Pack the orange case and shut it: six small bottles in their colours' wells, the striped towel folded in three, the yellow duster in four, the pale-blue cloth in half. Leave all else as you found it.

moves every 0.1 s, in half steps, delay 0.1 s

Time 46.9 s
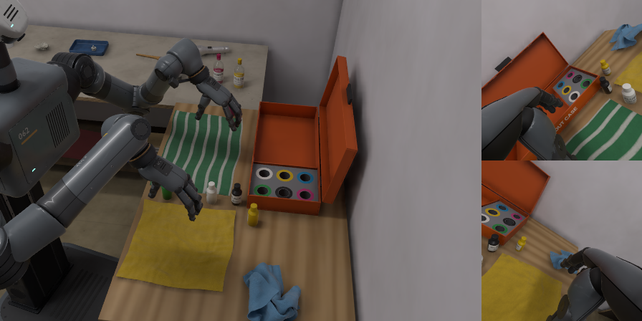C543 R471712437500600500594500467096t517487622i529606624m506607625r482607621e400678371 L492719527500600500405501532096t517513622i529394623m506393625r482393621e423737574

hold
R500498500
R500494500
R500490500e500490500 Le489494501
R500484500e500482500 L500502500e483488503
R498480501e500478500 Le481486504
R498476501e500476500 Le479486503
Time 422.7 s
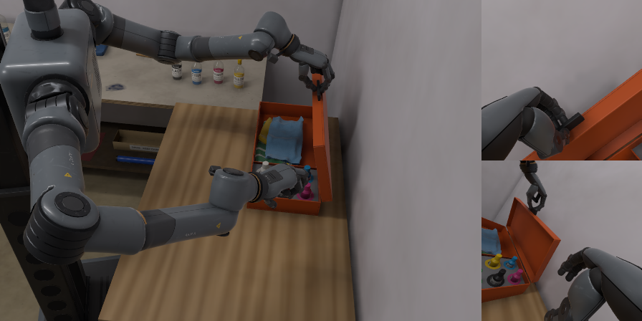C543 R537706439535590524575457551062t517507623i527586625m506586625r487540567e439643361 L564689530527596497404527512005t518460619i525438623m506438622r487460560e454684571

L460512507497500483500i500506499r500499498
L458514508498500480500t500496499i500505499
L458518508498500480500t500499501i500504500m500503500r500499499
L460520507498500480500t500502501i500502500m500501500r500499499
L460522507497500483500t500503501i500501500m500500501r500498499
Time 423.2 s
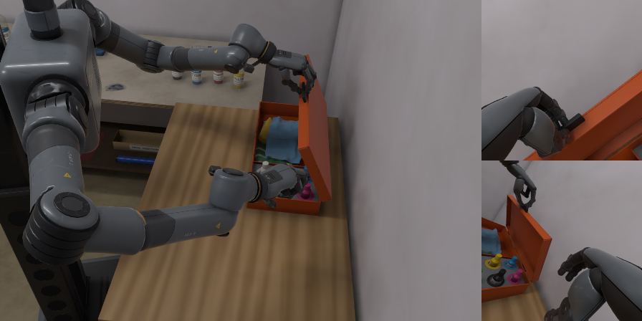C543 R537706439535590524575457551062t517507623i527586625m506586625r487540567e439643361 L553692531544590495411544511005t518461621i525440624m506440623r487459557e440695576

L460524507497500483500t500504501i500499500m500499501r500499501
L462526506497500483500i500500501m500500501r500500502e439532507
L464526505497500483500t499503501i500501500r500501503
L465524504500500484500t499506501i500496500m500496500r500501506
L469522502498502485500t499506501m500496500
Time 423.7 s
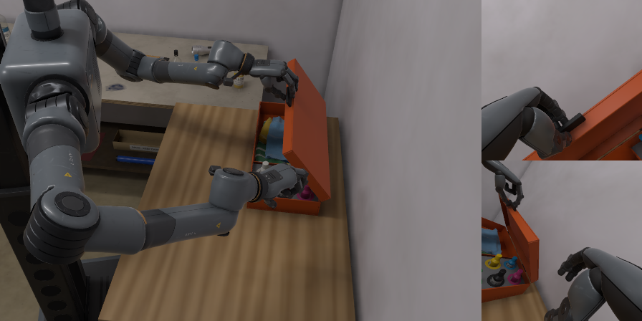C543 R537706439535591524575457551062t517507623i527586625m506586625r487540567e439643361 L543697533558581493419558509010t518466622i525440624m506439624r487458559e423704578

L474520503498500488500r500501505
L480518502499500489500r500501504
L487514501501500493500
L491510500
L496504500499500498500
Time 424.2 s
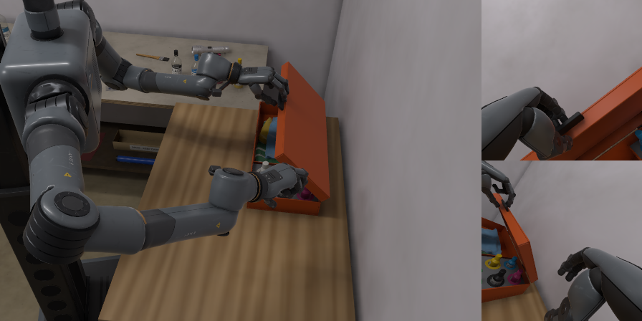C543 R537705439535590524575457551062t517507623i527586625m506586625r487540567e439643361 L538702533566575492425566509019t517471623i525435624m506435624r487460566e411711574

hold
hold
hold
L498504501501500497500
L494510501500500496500
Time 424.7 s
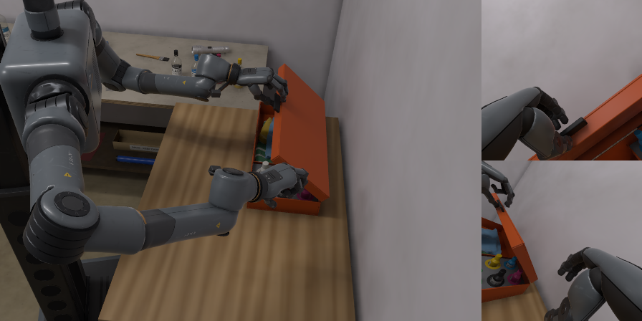C543 R537705439535590524575457551062t517507623i527586625m506586625r487540567e439643361 L537702533566575492426567509020t517472623i525435624m506435624r487460567e410711574

L487514501499500494500
L482516501499500494500
L480520502500500491500
L480524502500500491500
L478528501500500491500
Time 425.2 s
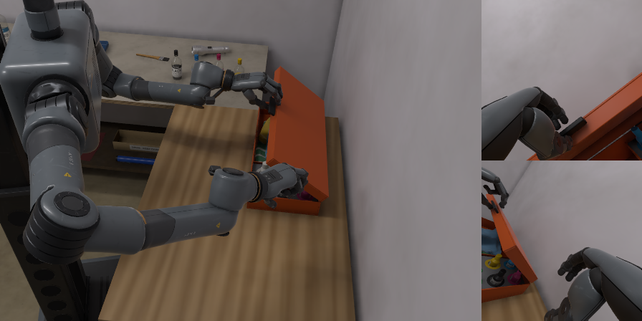C543 R537705439535590524575457551062t517507623i527586625m506586625r487540567e439643361 L534706534571570491430571508020t517472623i525435624m506435624r487460567e403714569

L476530502499500489500
L477532504499500489500
L479532503500500491500
L480532502498500492500
L482534501498500492500
